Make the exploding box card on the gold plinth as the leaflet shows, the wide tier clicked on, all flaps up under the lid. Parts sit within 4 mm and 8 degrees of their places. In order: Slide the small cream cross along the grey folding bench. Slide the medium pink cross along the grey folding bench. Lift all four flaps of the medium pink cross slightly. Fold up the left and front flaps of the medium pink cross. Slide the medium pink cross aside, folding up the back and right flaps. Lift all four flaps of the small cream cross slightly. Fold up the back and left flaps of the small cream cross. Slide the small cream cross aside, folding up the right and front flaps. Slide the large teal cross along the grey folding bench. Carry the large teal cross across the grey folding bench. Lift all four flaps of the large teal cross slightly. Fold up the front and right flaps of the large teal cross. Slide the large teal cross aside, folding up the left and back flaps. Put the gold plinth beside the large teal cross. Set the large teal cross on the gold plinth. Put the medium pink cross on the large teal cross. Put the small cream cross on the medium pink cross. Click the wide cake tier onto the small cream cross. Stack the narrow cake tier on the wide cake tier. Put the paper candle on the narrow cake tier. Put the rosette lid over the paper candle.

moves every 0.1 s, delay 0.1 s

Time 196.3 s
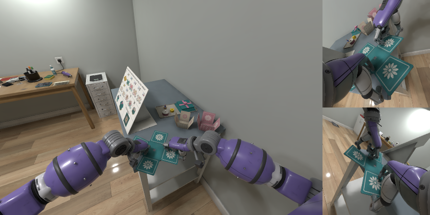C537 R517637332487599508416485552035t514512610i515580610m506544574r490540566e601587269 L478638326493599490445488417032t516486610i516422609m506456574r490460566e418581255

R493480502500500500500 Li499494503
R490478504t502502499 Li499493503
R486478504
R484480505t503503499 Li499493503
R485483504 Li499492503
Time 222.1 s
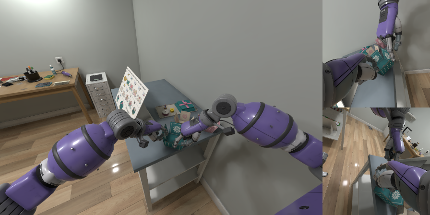C537 R533609327511599499401511514000t532578595i529610621m505540564r490537559e607570280 L496610331509600502440507420000t532422594i529391622m505460564r491463559e423578262

hold
Lt500507508i498500500m500500501
Lt497528524i493501501m500499503r500499501
Lt491554531i492503502m501499505r500499503
Lt487571521i492504502m501497508r500499504
Lt487557507i493503501m500498507r500499504
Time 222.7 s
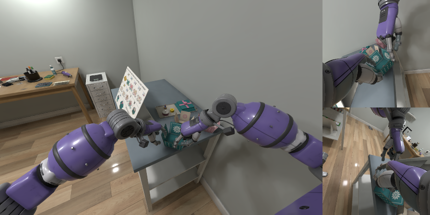C537 R533609327511599499401511514000t532578595i529610621m505540564r490537559e607570280 L497610331509600501440507420020t527460624i521392623m506459568r491462561e423578262

Lt491537497m500498505r500498504
Lt495519496
hold
R500499502500501500500 L497500498500501500500t499497500i500503501
R500496510499504501500 L478502491501503500500t499489501i499508502
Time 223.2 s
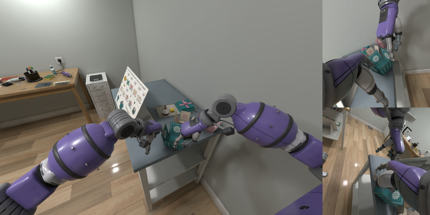C537 R533609327511599499402511514000t532578595i529610621m505540564r490537559e607570280 L496610331509600501440507420071t515511623i516394624m506457574r491460566e423578262

R500493518499507501500 L458503483501505501500t500487501i500511502
R499494515 L446504479501507501500t500488500i500513501
L445504478502508501500t500489500i500511500
L446504477501508501500t500488500i500509500
L445503476501508501500t500487500i500510500
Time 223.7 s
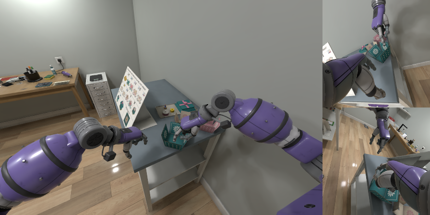C537 R533607332509600497403510520000t532578595i529610621m505540564r490537559e605571282 L475612321508600503432508427043t515492625i515412626m506457574r491460566e408577249

L446504477500509501500t500489500i500510500
L444504477500509501500t500491500i500510500e472483464
L445504477500509501500t500492500i500511500
L446503477500508502500t500500499i500504499
L446504476499509502500t501491498i501512498m500500498r500500498
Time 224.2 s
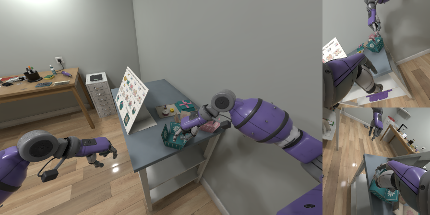C537 R533607332509600497402510520000t532578595i529610621m505540564r490537559e605571282 L447614309507600504421508439019t515477625i515428626m506457574r491460566e393570230

L447503476499509502500t500497500i500504500m499500500r499500500
L445504476499509502500t500495499i500506499m500500499
L446504476499508502500t499502501i499499501m500500501r500500501
L446504476499508502500t499501500i499499500
L447504477498508502500
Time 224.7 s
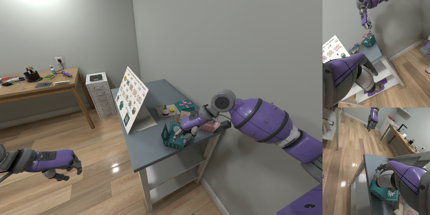C537 R533607332509600497402510520000t532578595i529610621m505540564r490537559e605571282 L419615297504600502413504451013t515473624i515434625m506457574r490460566e387563215

L446505477498508502500e495489490
L447505477498508502500e496490493
L446504476498507502500e498494495
L450504478498507501500e499496500
L468504486
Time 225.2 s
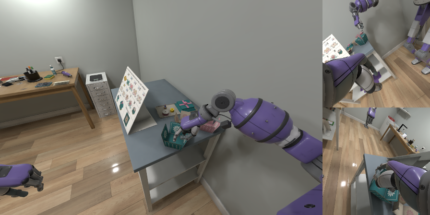C537 R533607332509600498403510520000t532578595i529610621m505540564r490537559e605571282 L392617285502600499407501463014t515474624i515433625m506457574r490460566e385559210

L487502495499502501500
R501499500500501500500
R501500500
hold
hold
